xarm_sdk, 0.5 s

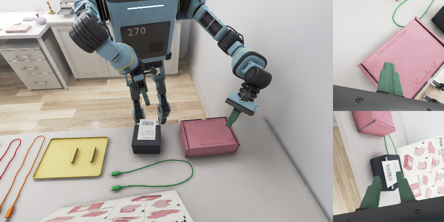R 421 -94 125, 91 5 -41, 42 -14 90, 30. L 670 193 140, 28 -51 -82, -91 -40 -6, 0. Base. Camera 993 -199 693, -63 23 -74, 32 95 1
right.set_servo_cartesian([420.9, -94.3, 124.9, 114.7, -8.9, 89.3])
right.set_gripper_position(233)
left.set_servo_cartesian([669.7, 193.4, 139.6, -175.9, -35.0, -68.5])
left.set_gripper_position(0)
base.move(0.0, 0.0, 0.0)

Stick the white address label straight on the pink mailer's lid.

right.set_servo_cartesian([430.1, -93.9, 122.3, 114.8, -8.8, 89.4])
left.set_servo_cartesian([669.5, 193.7, 139.4, -176.0, -35.0, -68.5])
base.move(0.2, -0.1, 0.0)
